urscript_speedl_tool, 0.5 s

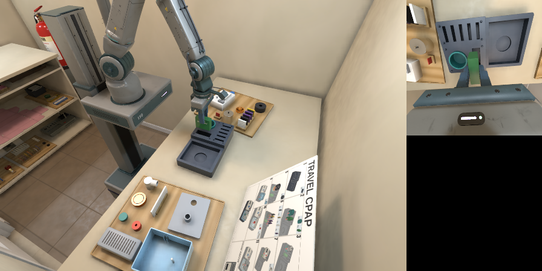R -12 538 635, 1 100 1, -42 1 -91, 22. Base. Camera 679, -2 71 70, 100 2 0

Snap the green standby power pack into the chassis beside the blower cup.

speedl(in_tool([0.003, 0.011, 0.039, 0.00, -0.01, 0.00]), a=5)
rq_move(214)
set_base([0.000, 0.000, 0.000])
